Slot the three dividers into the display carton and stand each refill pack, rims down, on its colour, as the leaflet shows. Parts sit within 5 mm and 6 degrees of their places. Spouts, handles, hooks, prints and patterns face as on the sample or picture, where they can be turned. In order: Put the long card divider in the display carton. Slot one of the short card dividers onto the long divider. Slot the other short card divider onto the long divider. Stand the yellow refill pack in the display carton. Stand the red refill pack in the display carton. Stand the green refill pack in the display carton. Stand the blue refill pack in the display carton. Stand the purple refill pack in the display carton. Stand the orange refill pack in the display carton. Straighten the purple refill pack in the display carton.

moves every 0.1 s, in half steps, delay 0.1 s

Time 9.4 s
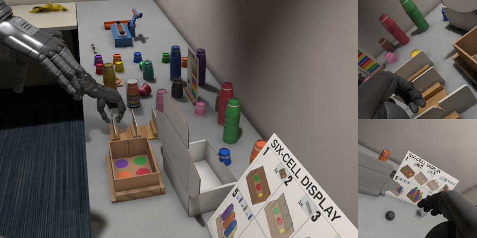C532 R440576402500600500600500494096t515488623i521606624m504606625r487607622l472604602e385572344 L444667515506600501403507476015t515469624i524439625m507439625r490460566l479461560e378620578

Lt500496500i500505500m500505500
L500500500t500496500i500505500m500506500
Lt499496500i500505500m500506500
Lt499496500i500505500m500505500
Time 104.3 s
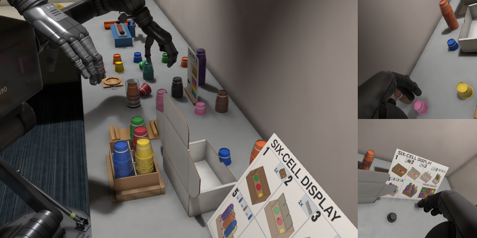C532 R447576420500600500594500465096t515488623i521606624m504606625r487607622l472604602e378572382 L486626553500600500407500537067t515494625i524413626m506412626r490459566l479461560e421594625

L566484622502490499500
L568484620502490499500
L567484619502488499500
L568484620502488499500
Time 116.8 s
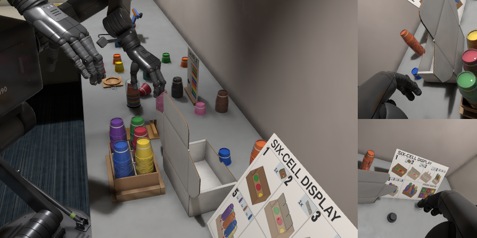C532 R447576420500600500594500465096t515488623i521606624m504606625r487607622l472604602e377571382 L481632509500600500413500550067t515494625i524413625m507413625r490460563l478460557e443575600

L623502541501496497500r500500502l500500501
L625502532
L625500525
L627500521500498500500l501501501e532508455
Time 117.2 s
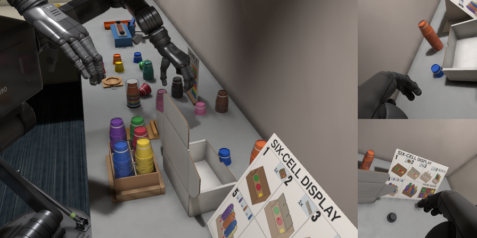C532 R447576420500600500594500465096t515488623i521606624m504606625r487607622l472604602e377571382 L502633517500600500412500548067t515494625i524413625m507413625r490460565l478460559e445578599

L629500520e536508445
L623500519501498497500
L609498516
L588500513501498497500
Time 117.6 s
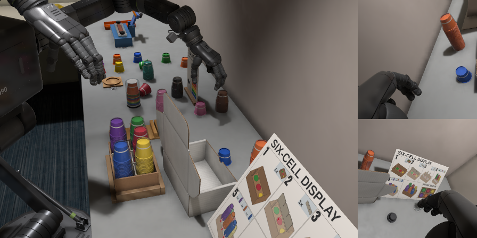C532 R447576420500600500594500465096t515488623i521606624m504606625r487607622l472604602e377571382 L528634521499600500412499547067t515494625i524413625m507413625r490460566l479461560e452580589

L565498507
L541498504
L518498502
hold
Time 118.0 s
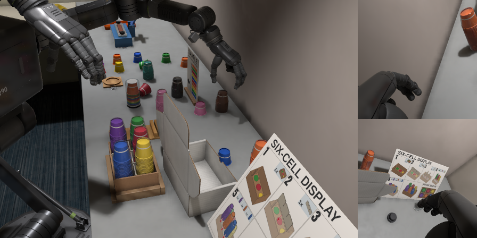C532 R447576420500600500594500465096t515488623i521606624m504606625r487607622l472604602e377571382 L542634523500600500412499547067t515494625i524413625m507413625r490460566l479461560e457584580

hold
hold
hold
hold
hold
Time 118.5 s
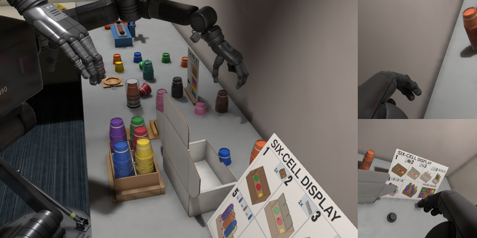C532 R447576420500600500594500465096t515488623i521606624m504606625r487607622l472604602e377571381 L543634524500600500412500547067t515494625i524413625m507413625r490460566l479461560e457584580

L498496497
hold
L496496498
hold
hold
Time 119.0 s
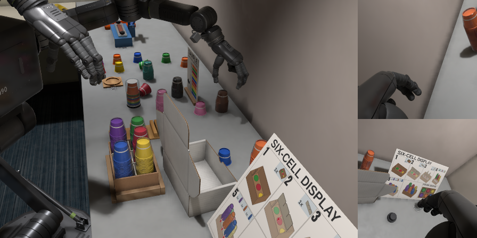C532 R447576420500600500594500465096t515488623i521606624m504606625r487607622l472604602e377571382 L543634523500600500412500547067t515494625i524413625m507413625r490460566l479461560e457584579

hold
B502498500
B506491500
B512481500
L499498491 B519470500
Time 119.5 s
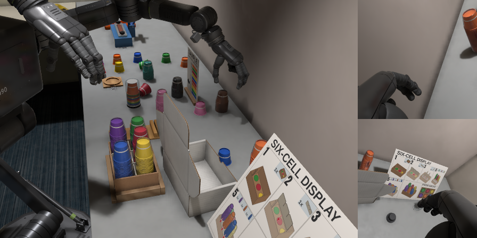C532 R448576419500600499594499465096t515488623i521606624m504606625r487607622l472604602e378571380 L543634522500600500411500547067t515494625i524413625m507413625r490460566l479461560e457584578

B525460500
B530453500
B534448499
B536444499
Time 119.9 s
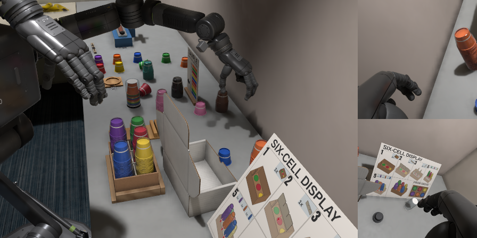C532 R452576394500600500594500465096t515488623i521606624m504606625r487607622l472604602e382571356 L548634497500600500412500547067t515494625i524413625m507413625r490460566l479461560e463584553

B537443500
B536444500
B535446500
B532450500
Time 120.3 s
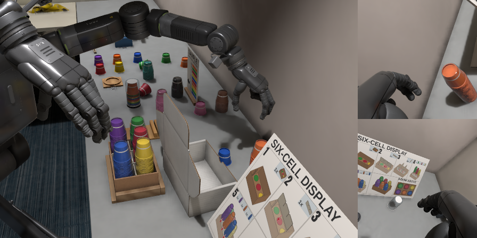C532 R459576366500600500594500465096t515488623i521606624m504606625r487607622l472604602e389571328 L555634470500600500412500547067t515494625i524413625m507413625r490460566l479461560e469584526

B527457500
B522465499
B517474500
B510485500
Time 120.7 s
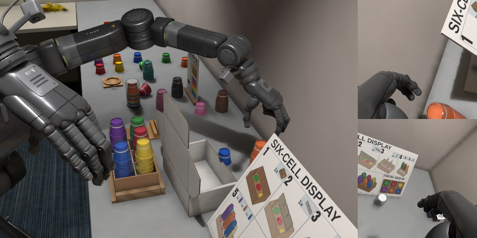C532 R462577348500600500594500465096t515488623i521606624m504606625r487607622l472604602e392571310 L558634451500600501412500547067t515494625i524413625m507413625r490460566l479461560e472584508

hold
hold
hold
hold
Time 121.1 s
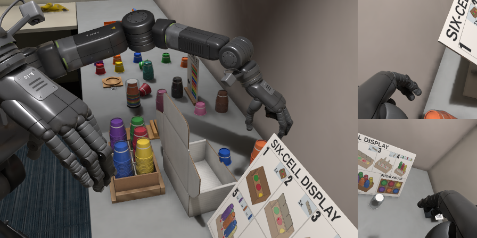C532 R462576348500600500594500465096t515488623i521606624m504606625r487607622l472604602e393571309 L558634451500600500412500547067t515494625i524413625m507413625r490460566l479461560e473584507

hold
hold
hold
hold
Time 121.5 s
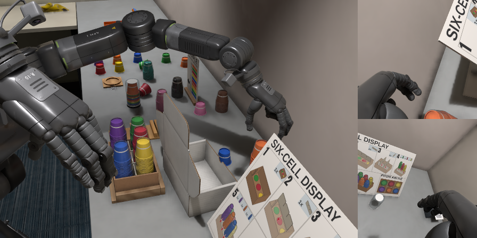C532 R463576347500600500594500465096t515488623i521606624m504606625r487607622l472604602e393571309 L559634450500600500412500547067t515494625i524413625m507413625r490460566l479461560e473584506

hold
hold
hold
L497516499t500497500i500504500m500504500
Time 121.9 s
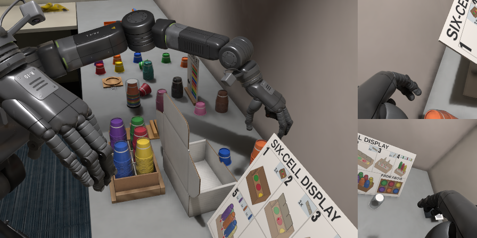C532 R462576347500600500594500465096t515488623i521606624m504606625r487607622l472604602e393571309 L559634450500600500412500547067t515494625i524413625m507413625r490460566l479461560e473584507

L497534502t500496500i500505500m500505500
L496546505t500496500i500505500m500505500
L498544504t500496500i500505500m500505500
L497538502500498500500t500496500i500505500m500505500
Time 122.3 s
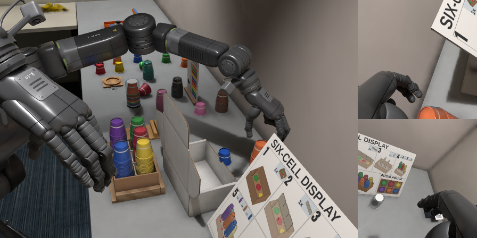C532 R463576347500600500594500465096t515488623i521606624m504606625r487607622l472604602e393571309 L558641451500600500412500547057t515490625i524418625m506418626r490460566l479461560e473587507

L497528499t500496500i500505500m500505500
L497516499t500496500i500505500m500505500
L497506499t500496500i500505500m500506500
Lt500496500i500505500m500506500
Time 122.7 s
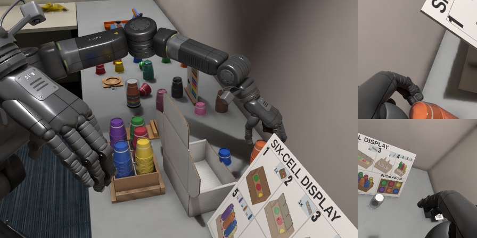C532 R463576347500600500594500465096t515488623i521606624m504606625r487607622l472604602e393571309 L558647451500600500411500546044t515485625i524425625m506426626r490460566l479461560e474590508

Lt500496500i500505500m500506500
Lt500495500i500505500m500506500
Lt500500499i500505500m500501500
Lt500497500i500501500m500502499
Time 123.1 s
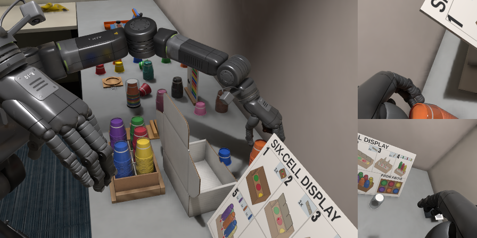C532 R463576347500600500594500465096t515488623i521606624m504606625r487607622l472604602e393571309 L558647451500600500411500546037t515483625i524430626m506431626r490460566l479461560e474590508

Lt500492499i499502499m500503498r500500499l500499499
Lt501489499i499502499m500504499r500500497l501500497
L497494499i499503499m500504499l501500497
L497488499i500505500m500505499r500500497
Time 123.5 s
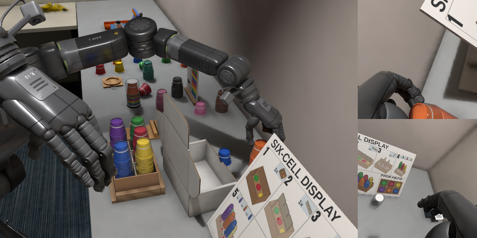C532 R463576347500600500594500465096t515488623i521606624m504606625r487607622l472604602e393571309 L558647451500600500411500546035t515481624i524430625m507431625r490460563l479461557e474590508

L497474499500502500500i500505499m500506498r500500497l500500497
L498456501500504500500r500500497
L495434503500508500500r500500497l500500498e496476501
L492412506499518498500t500491499m499504499r500500497l500499498e494470502
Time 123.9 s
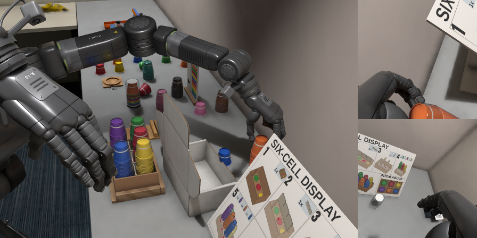C532 R463576347500600500594500465096t515488623i521606624m504606625r487607622l472604602e393571309 L558641451500600500412500548034t515481625i524431625m507432625r491460560l479461554e473589508

L478394514500526500500e491470511
L464382526500534500500e484468523
L447382540500536500500r499499499l500499499e473470542
L433392554500538500500e466470554
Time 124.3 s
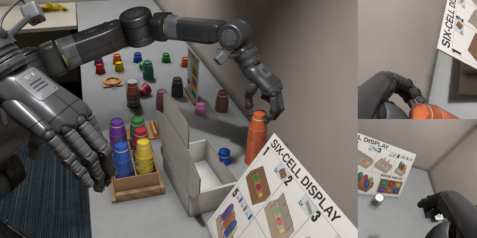C532 R463576347500600500594500465096t515488623i521606624m504606625r487607622l472604602e393571309 L552618456500600500424500565034t515480625i524431625m506432625r490460558l479460552e469581513

L419408566500536500500
L409424573498536501500r500499499l500499499
L402434577499538503500
L401442578501538502500
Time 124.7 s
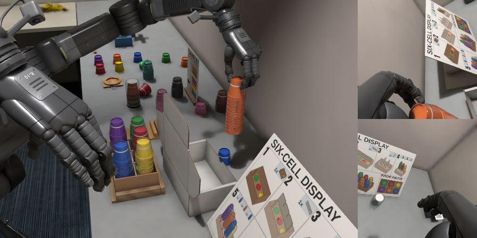C532 R462576347500600500594500465096t515488623i521606624m504606625r487607622l472604602e393571309 L536602469501600499443501582034t515480625i524431625m506432625r490459557l478458551e461579527

L398444582501538502500r500498499
L398446582501536502500e453508555
L395446577501538502500e449504550
L391446570501538502500
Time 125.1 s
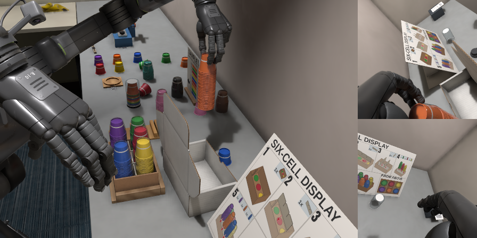C532 R463576347500600500594500465096t515488623i521606624m504606625r487607622l472604602e393571309 L519593483501600500463501593034t515480625i524431625m506432625r490457556l478458551e453581537

L385448555501538502500
L376450534501536502500
L373458500501536502500
L374466466502536503500
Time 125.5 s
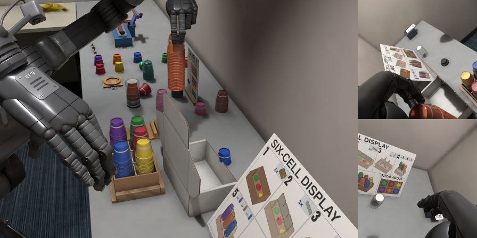C532 R463576348500600500594500465096t515488623i521606624m504606625r487607622l472604602e393571309 L493583493502600499490501600034t515480625i524431625m506432625r490457556l478458551e443584546

L380476435502538503500
L390488414499538503500t499492499e499484496
L403508404499538503500
L409532402499536503500
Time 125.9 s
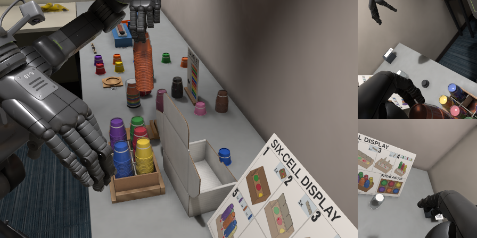C532 R462576347500600500594500465096t515488623i521606624m504606625r487607622l472604602e393571309 L472580479501600500517500599034t515480625i524432625m506432625r490457556l478458551e442582546

L422564412499536503500
L439594430499536503500
L458618451499536503500
L474632472499536503500e496536512
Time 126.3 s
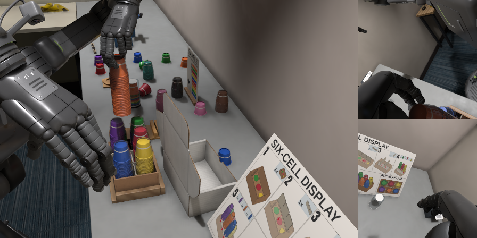C532 R462576347500600500594500465096t515488623i521606624m504606625r487607622l472604602e393571309 L460593466501600500538499593034t514480625i524432625m506432625r490457556l478458551e444584545

L487628487499534503500
L494610494500530500500
L498584497500522500500
L499556498500516500500
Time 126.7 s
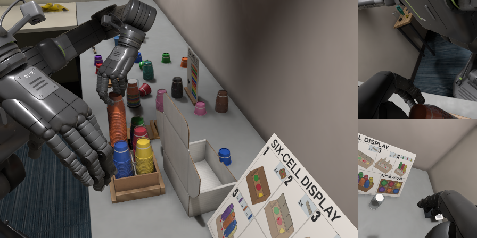C532 R463576347500600500594500465096t515488623i521606624m504606625r487607622l472604602e393571309 L458619463500600500559500581034t514480625i524432625m506432625r490457556l478458551e444591547

L499532498
L497512499499504498500
hold
hold
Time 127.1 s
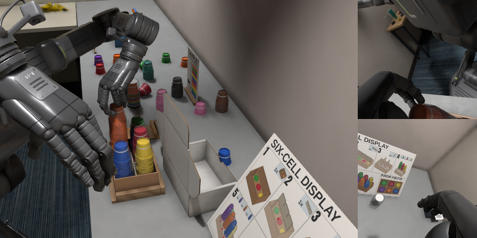C532 R463576347500600500594500465096t515488623i521606624m504606625r487607622l472604602e393571309 L458623463500600500562500579034t514480625i524432625m506432625r490457556l478458551e444593547

hold
L500508500503500501500
L501518502506500501500
L500522500
L500520500
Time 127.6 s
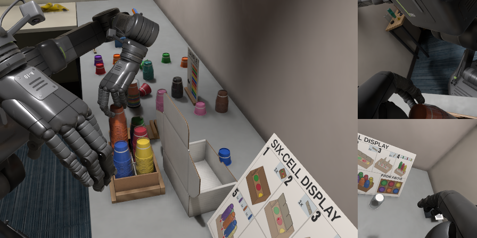C532 R462576347500600500594500465096t515488623i521606624m504606625r487607622l472604602e393571309 L458625463500600501562499579034t514480625i524432625m506432625r490457556l478458551e444593547

L499518498
L497516499t501492498m501504499
hold
hold
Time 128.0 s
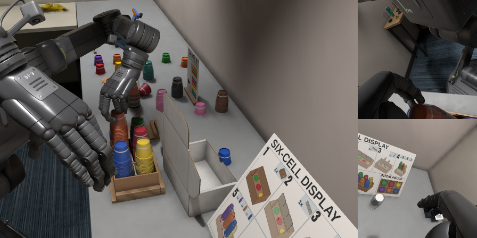C532 R462576347500600500594500465096t515488623i521606624m504606625r487607622l472604602e393571309 L458630463500600502562499579034t515480624i524432625m506432625r490457556l478458551e444594547

L500498500
hold
hold
hold
L499516498
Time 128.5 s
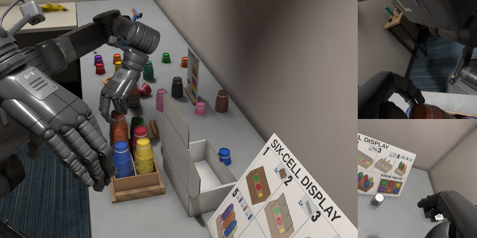C532 R462576347500600500594500465096t515488623i521606624m504606625r487607622l472604602e393571309 L458630463500600502562499579033t515480624i524432625m507432625r490457556l478458551e444594547

L499538498
L497556499
L497558499
L497552499
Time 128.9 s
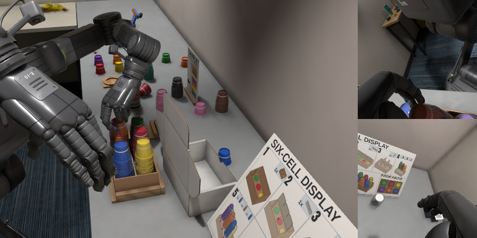C532 R463576347500600500594500465096t515488623i521606624m504606625r487607622l472604602e393571309 L458639463499600502562499579033t515480624i524432625m507432625r490457556l478458551e444597548

L499538498
L499522498
L499512498
hold
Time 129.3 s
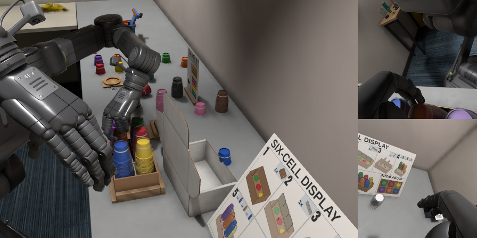C532 R463576347500600500594500465096t515488623i521606624m504606625r487607622l472604602e393571309 L458645463499600502562499579033t515480624i524432625m507432625r490457556l478458551e443598548

hold
L497498499
hold
Lt502492499m499505499
Lt501496500i499502500m500502500
L499494498t499500500i500501500m501500500e501494502
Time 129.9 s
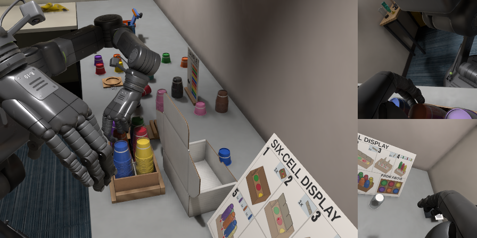C532 R462576347500600500594500465096t515488623i521606624m504606625r487607622l472604602e393571309 L458646463500600502562499579033t515480624i524432625m507432626r490457556l478458551e443598548

L500486500t499501500i500499500m500499500e501492502
L500474500t499501500i500498500m500498500e500490500
L498462508500494500500t500502500i500497500m500497500
L501446523500482500500t500502500i500497500m500497500
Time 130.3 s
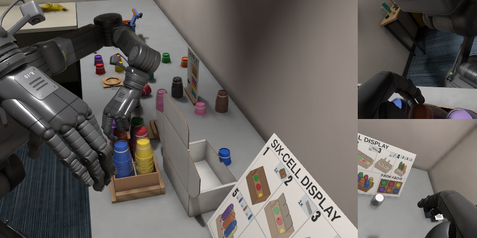C532 R462576347500600500594500465096t515488623i521606624m504606625r487607622l472604602e393571309 L458643464500600502562499579037t515482624i524430625m507430626r490457556l478458551e443597549

L505438552499468498500t500507500i500491500m500489500r500502504l501502502
L508438581499454498500t500512500i500486500m500485499r500501503l501503503
L510442602500446500500i500487500m499487499r500502506l500502506
L511444610500442500500t500505500r500500504e401552535
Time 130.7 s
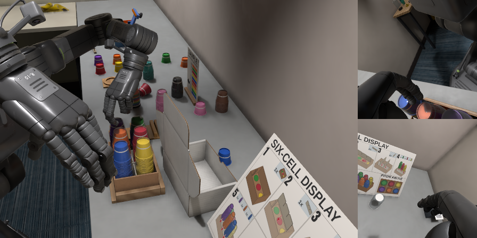C532 R463576347500600500594500465096t515488623i521606624m504606625r487607622l472604602e393571309 L460631475500600501541499591059t515491625i524417625m507417625r490458559l479461554e427602557

L512446612500442500500r500500504l500500503e414554526
L514448611500442500500r500500502l501500502e423548518
L514452604500446500500r500500502e443536509
L512460590500454500500r500500502l500500502
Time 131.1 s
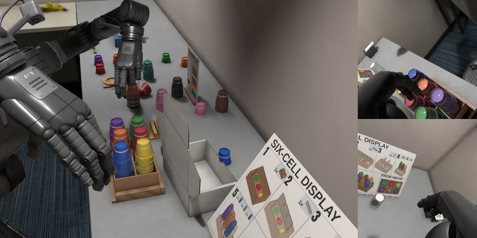C532 R462576348500600500594500465096t515488623i521606624m504606625r487607622l472604602e393571309 L462621497500600500503500600067t515494624i524413625m506412625r490459564l479461558e412611561

L508470569502464499500l500500501
L507476546502474499500r500501501
L504486524503486501500
L503494508501494502500
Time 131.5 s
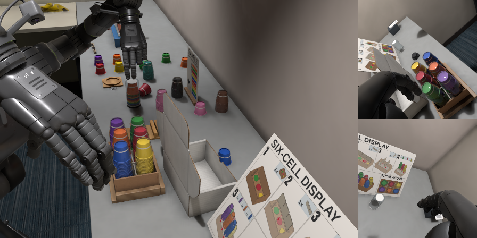C532 R462576348500600500594500465096t515488623i521606624m504606625r487607622l472604602e393571309 L463616510500600499479501598067t515494624i524413625m506412625r490459566l479461559e407614561

hold
L501498497
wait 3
L502498496
hold
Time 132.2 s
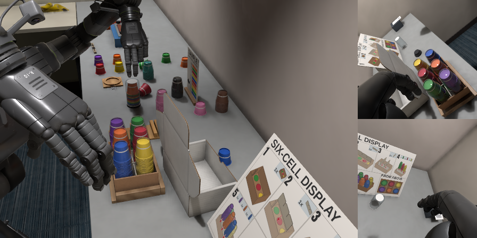C532 R462576348500600500594500465096t515488623i521606624m504606625r487607622l472604602e393571309 L464615511500600500478500598067t515494624i524413625m506412625r490460566l479461559e408613561

L502498496
hold
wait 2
L497502488500508500500
L493508478500516500500
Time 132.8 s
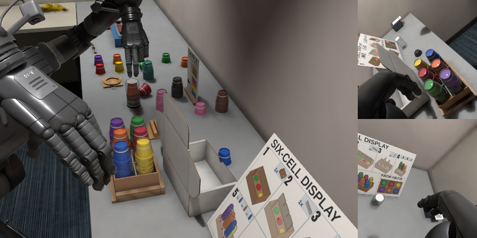C532 R462576348500600500594500465096t515488623i521606624m504606625r487607622l472604602e393571309 L464615511500600500478500598067t515494624i524413625m506412625r490460566l479461559e408613561

L488516464500526500500
L486522454502534499500
L484528443500542500500
L482534437500548500500
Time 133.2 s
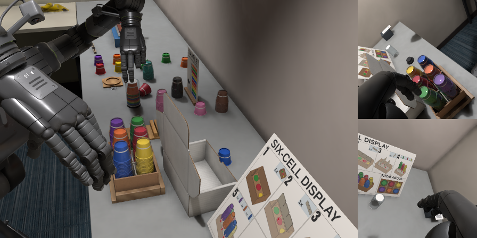C532 R462576348500600500594500465096t515488623i521606624m504606625r487607622l472604602e393571309 L462619504500600500498500600067t515494624i524413625m506412625r490460566l479461559e411611561

L482534433500550500500
L479534432500552500500
L479534432500550500500
L480534434500550500500
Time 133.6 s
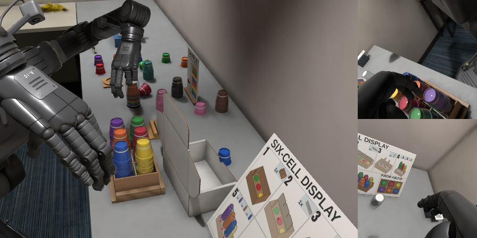C532 R462576347500600500594500465096t515488623i521606624m504606625r487607622l472604602e393571309 L458626491500600501532499595067t515494624i524413625m506412625r490460566l479461559e419606560

L483530442500544500500
L485524452498538501500
L490516466498526501500
L492508477499516498500
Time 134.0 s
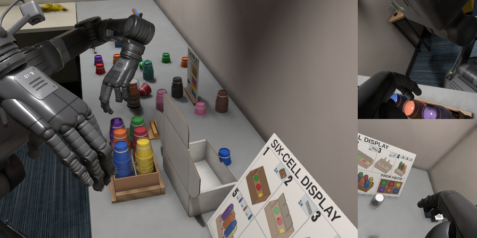C532 R462576347500600500594500465096t515488623i521606624m504606625r487607622l472604602e393571309 L455632481500600501556500583067t515494624i524413625m506412625r490460566l479461559e427602557

L495504489499508498500
hold
hold
L499498498
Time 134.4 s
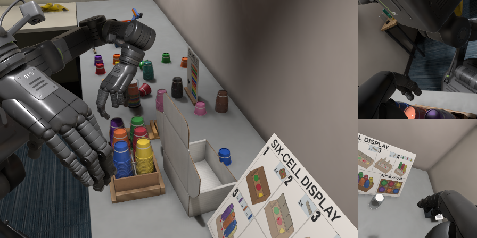C532 R462576347500600500594500465096t515488623i521606624m504606625r487607622l472604602e393571309 L454633479500600500562500578067t515494624i524413625m506412625r490460566l479461559e430601556

hold
L499508498t500495500i500505500m500505500
L497524499
L498540501i500505500m500505500
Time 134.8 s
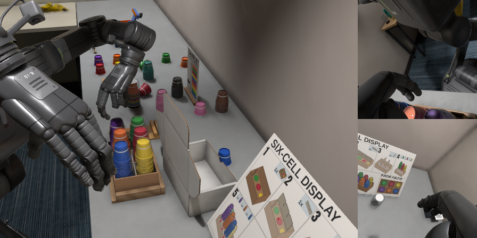C532 R462576347500600500594500465096t515488623i521606624m504606625r487607622l472604602e393571309 L454634478500600500562500579061t515492624i524415625m506415625r490460566l479461559e429601556

L498546501t500496500i500505500m500505500
L499542498t500496500i500505500m500505500
L499534498t500496500i500505500m500505500
L499522498t500496500i500505500m500505500
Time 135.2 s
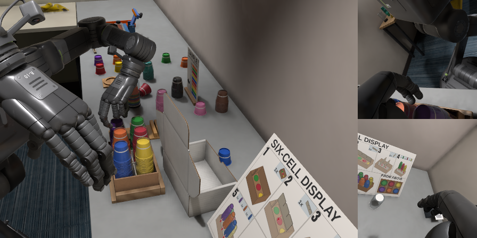C532 R462576347500600500594500465096t515488623i521606624m504606625r487607622l472604602e393571309 L454644479500600500562500579049t515486624i524422625m506422625r490460566l479461559e428602557

L499512498t500496500i500505500m500505500
L499504498t500496500i500505500m500505500
Lt500496500i500505500m500505500
Lt500496500i500505500m500505500
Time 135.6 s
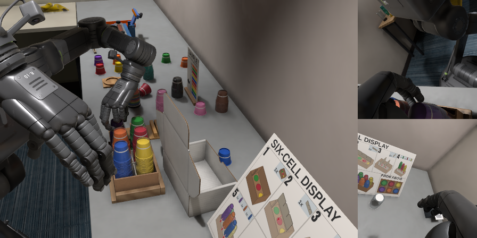C532 R462576347500600500594500465096t515488623i521606624m504606625r487607622l472604602e393571309 L454646479500600500562500579039t515482625i524428625m506428625r490460566l479461559e428603557

Lt500499500i500501500m501500500
Lt501495499i499502499m500501499
Lt501490498i499504499m500503499r500500497l501500497
hold
